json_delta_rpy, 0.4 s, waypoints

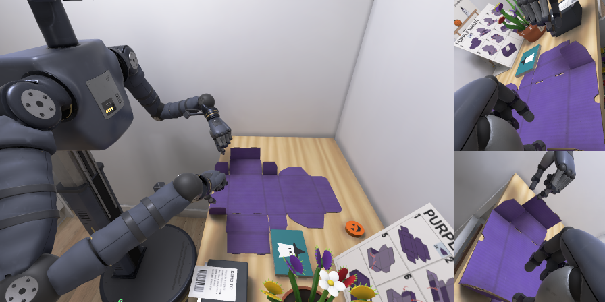R 432 -111 131, 21 18 -96, 12 97 21, 17, tips 15 24 124, 15 69 126, 6 43 74, -10 40 66, -21 39 60. L 436 138 137, 16 -19 -97, -43 87 -24, 15, tips 15 -26 124, 15 -68 125, 6 -44 75, -10 -40 66, -22 -39 59. Base. Camera 520 -612 660, -6 82 -57, 100 5 -4

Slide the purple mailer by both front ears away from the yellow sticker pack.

{"right": {"position": {"x": 0.4, "y": -0.2, "z": -2.8}, "grip": 0.17, "thumb": {"thumb_x": -0.2, "thumb_y": 0.1, "thumb_z": 0.0}, "index": {"index_x": -0.1, "index_y": -0.4, "index_z": 0.0}, "middle": {"middle_x": 0.4, "middle_y": 0.0, "middle_z": 0.0}, "ring": {"ring_x": 0.0, "ring_y": 0.0, "ring_z": -0.1}, "little": {"little_x": -0.6, "little_y": 0.0, "little_z": 0.2}}, "left": {"position": {"x": -3.0, "y": 0.5, "z": -4.1}, "rotation": {"roll": 1.8, "pitch": -2.2, "yaw": -7.0}, "grip": 0.17, "thumb": {"thumb_x": 0.0, "thumb_y": 1.2, "thumb_z": 0.2}, "index": {"index_x": -0.4, "index_y": -1.1, "index_z": 0.1}, "middle": {"middle_x": -0.1, "middle_y": 0.0, "middle_z": 0.2}, "ring": {"ring_x": 0.4, "ring_y": -0.2, "ring_z": -0.2}, "little": {"little_x": 0.6, "little_y": -0.1, "little_z": -0.1}}, "base": {"forward": 0.1, "left": 0.0, "turn_left": 0.0}}
